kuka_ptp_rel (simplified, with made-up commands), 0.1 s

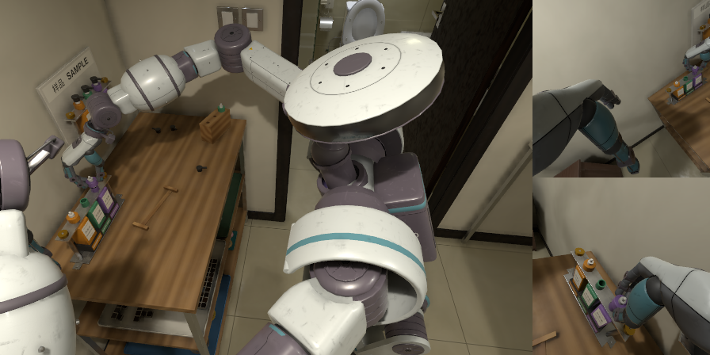R joints 128 39 -113 86 94 -39 13, 867 -128 999, -2 1 -100, 82 58 -1, 25, tips 21 34 153, 33 80 155, 8 78 154. L joints 100 57 -30 121 73 -113 46, 608 307 1306, 0 0 -100, -100 0 0, 119, tips 21 14 152, 30 -130 154, 6 -130 154. Torso joints 453. Base. Camera 157 497 1761, 14 -70 -70, -98 -20 1

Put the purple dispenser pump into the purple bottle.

R: PTP_REL {A1 -0.63, A2 -0.05, A3 0.26, A4 -0.36, A5 0.27, A6 0.24, A7 -0.67}
R: GRIP(9.5)
